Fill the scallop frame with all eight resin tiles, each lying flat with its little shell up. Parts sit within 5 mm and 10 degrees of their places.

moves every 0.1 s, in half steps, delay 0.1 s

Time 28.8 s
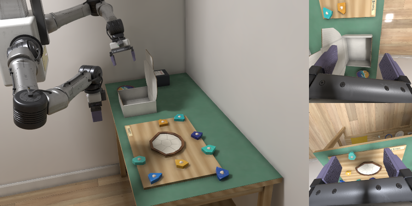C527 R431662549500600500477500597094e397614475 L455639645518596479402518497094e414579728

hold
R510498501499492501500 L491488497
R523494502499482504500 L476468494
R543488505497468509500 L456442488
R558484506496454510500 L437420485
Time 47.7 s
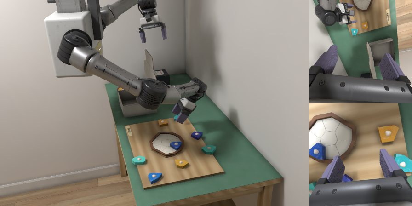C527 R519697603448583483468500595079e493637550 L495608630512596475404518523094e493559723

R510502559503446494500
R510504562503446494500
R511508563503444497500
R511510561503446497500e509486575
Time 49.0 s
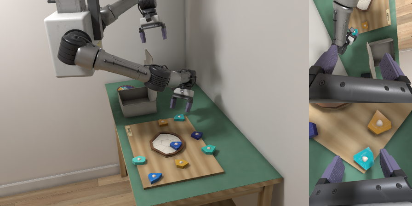C527 R523702625473586458416500555079e497635577 L495608630512596475404518523094e493559723

R489548495501498499491
R490548496
R499534499
R503520500500500500490
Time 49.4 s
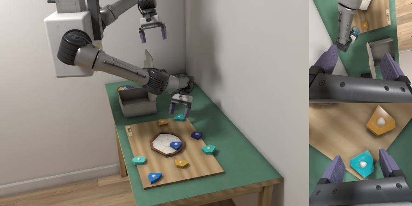C527 R521711624473587458416500554070e494639578 L495608630512596475404518523094e493559723

R500512500
hold
hold
R500500500500500500481
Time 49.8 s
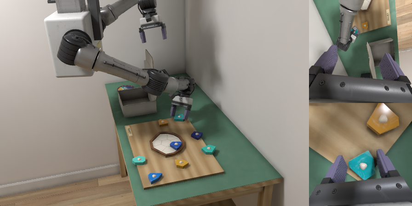C527 R521712624473587458416500554063e494640579 L495608630512596475404518523094e493559723

hold
hold
hold
R500498500
R500488500
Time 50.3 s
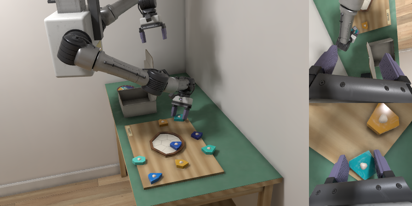C527 R521712624473587458416500554056e494640579 L495608630512596475404518523094e493559723

R500474500
R501456499
R501444499
R500460500
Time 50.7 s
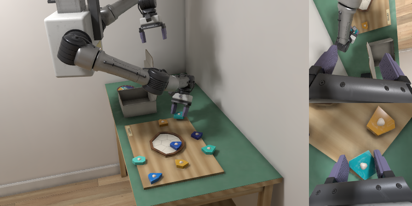C527 R521705624473587458416500554056e496636575 L495608630512596475404518523094e493559723

hold
R499500501
hold
R500498497500498500500e504492498
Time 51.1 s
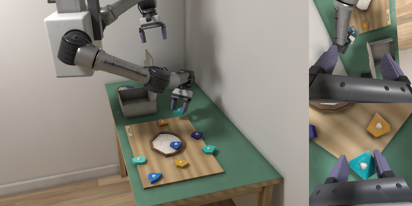C527 R521702624473587458416500554056e496636575 L495608630512596475404518523094e493559723

R498490487500488500500
R498482473500476500500
R496484455500460500500
R493488444500448500500
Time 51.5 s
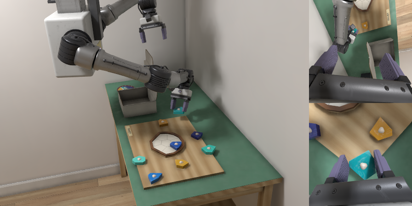C527 R521699620479587455409500542056e498632568 L495608630512596475404518523094e493559723

R493492441500444500500
R493494441499442501500
R493494441499442501500e503468439
R494494442500444500500e501464441
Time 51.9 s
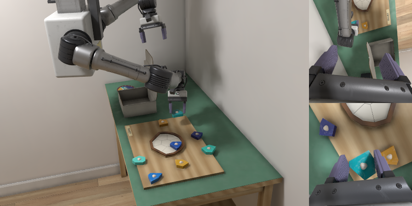C527 R519698607500587450400500500056e498626554 L495608630512596475404518523094e493559723

R494496442500444500500
R493498444500442500500
R492498445500442500500
R492500445500444500500
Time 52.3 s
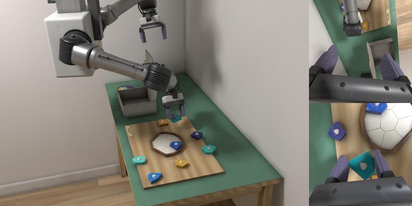C527 R517697592524587457412500452056e496619540 L495608630512596475404518523094e493559723

R493500444500444500500
R493502444500442500500
R490502446500442500500e473464433
R490504446500444500500e463476429
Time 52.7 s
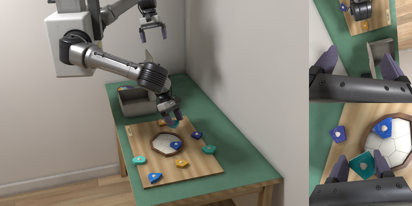C527 R515697582539587469437500422056e491612525 L495608630512596475404518523094e493559723

R492504448500444500500e440504410
R487506447500444500500e426514404
R487508447500442500500e420508410
R489508448500442500500e417502419
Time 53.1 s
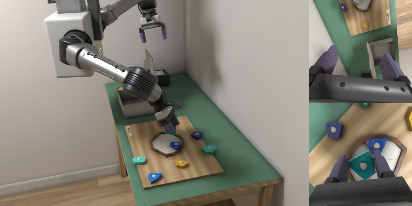C527 R513698570548587488476500403056e475613506 L495608630512596475404518523094e493559723

R489510448500442500500e418498427
R489512448500444500500e421498438
R490514458501454499500
R492518470501468499500
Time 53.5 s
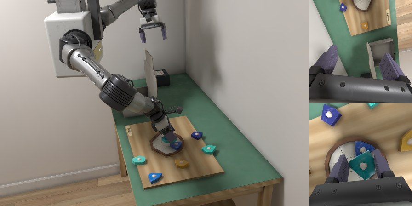C527 R510701559549587509518500402056e459613493 L495608630512596475404518523094e493559723

R497520486500484500500
R498518496
R500512500
R500504500500500500500
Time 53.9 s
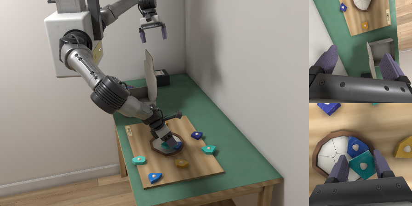C527 R509705556548587515529500404056e458613492 L495608630512596475404518523094e493559723

hold
hold
R500500500
R501504499499498499500
R500508497
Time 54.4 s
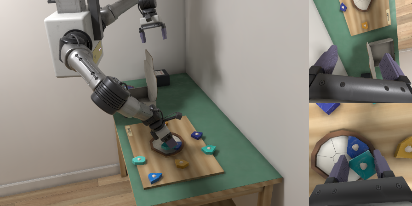C527 R509705556548586515530500405056e458613492 L495608630512596475404518523094e493559723

R500508500
R500508500
R500510500
R500512500
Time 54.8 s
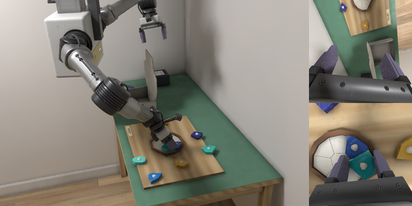C527 R509707556548586515530500405056e458615493 L495608630512596475404518523094e493559723

R500512500
R501508499
R501506496
R501506496
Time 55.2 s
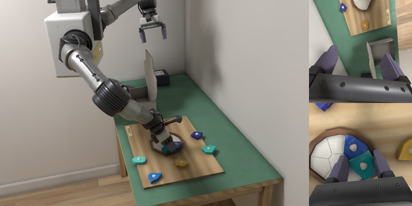C527 R509710555548586515530500405056e459616493 L495608630512596475404518523094e493559723

R501506499
hold
hold
hold
R501500499499500501510
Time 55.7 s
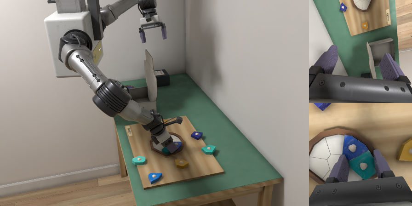C527 R509710555548586515530500405056e459616494 L495608630512596475404518523094e493559723

R501500499499500501505
hold
hold
hold
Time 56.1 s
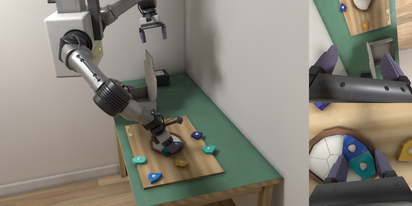C527 R510710555548587514530499405061e459616494 L495608630512596475404518523094e493559723

hold
R497490500
R497468500
R499458507500506500507
R499466521499518504500
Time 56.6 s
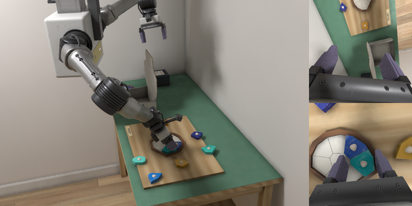C527 R509705555548587514528499404061e458613492 L495608630512596475404518523094e493559723

R495476540499532510500
R490484557498544514500
R487490565498554517500
R488492568500556517500
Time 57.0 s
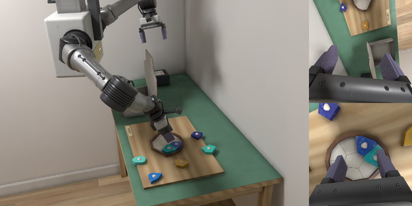C527 R507700569539592496491500400068e468616500 L495608630512596475404518523094e493559723

R488492568503554517500
R488494568503554517500
R488498568505556515500e548526565
R486498570507556515500
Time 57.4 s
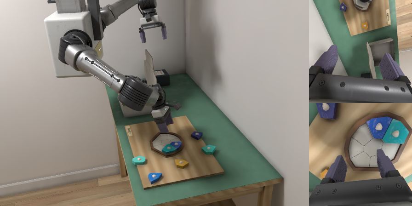C527 R505699584524596486451500413068e480623514 L495608630512596475404518523094e493559723

R486500570509554514500
R488502571510554512500
R488504574513556512500
R488506574514556511500
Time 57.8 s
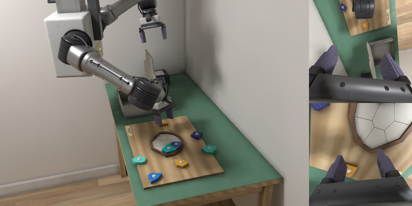C527 R502699598510599487423500437068e486630526 L495608630512596475404518523094e493559723

R489508572514554508500
R489510572516554507500
R489514564514548505500
R491520550511538503500
